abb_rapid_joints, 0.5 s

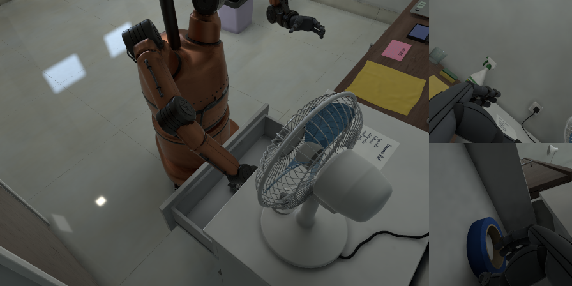R joints 32 90 23 60 31 28 -150, 588 -118 38, 37 15 -92, 17 96 23, 38, tips 13 14 104, 18 65 106, 3 65 105, -10 65 102. L joints 24 24 -4 140 -53 -82 87, 458 185 493, 48 -87 13, -87 -49 -7, 81, tips 13 10 103, 18 -89 104, 3 -89 105, -11 -90 102. Torso joints 10. Camera 867 -706 1094, -44 44 -78, 76 65 -7
T_ROB_R: MoveAbsJ [31.9,90.0,22.6,60.0,31.1,28.0,-149.5], vmax, fine, tool0;
T_ROB_R: g_MoveTo 37.8;
T_ROB_R: Set_thumb [12.7,14.2,104.4];
T_ROB_R: Set_index [17.7,64.7,105.6];
T_ROB_R: Set_middle [3.4,64.6,105.4];
T_ROB_R: Set_ring [-10.4,65.3,102.4];
T_ROB_L: MoveAbsJ [23.5,24.0,-4.1,140.2,-53.1,-81.8,86.6], vmax, fine, tool0;
T_ROB_L: g_MoveTo 80.6;
T_ROB_L: Set_thumb [12.6,10.3,103.3];
T_ROB_L: Set_index [17.8,-89.0,104.3];
T_ROB_L: Set_middle [3.3,-89.5,105.3];
T_ROB_L: Set_ring [-10.6,-90.1,102.1];
Set_torso [10.4];

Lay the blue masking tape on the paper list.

T_ROB_R: MoveAbsJ [31.6,92.5,22.6,57.0,30.7,28.5,-149.8], vmax, fine, tool0;
T_ROB_R: g_MoveTo 31.7;
T_ROB_R: Set_thumb [12.7,20.3,104.4];
T_ROB_R: Set_index [17.7,58.7,105.6];
T_ROB_R: Set_middle [3.3,59.6,105.4];
T_ROB_R: Set_ring [-10.4,60.3,102.4];
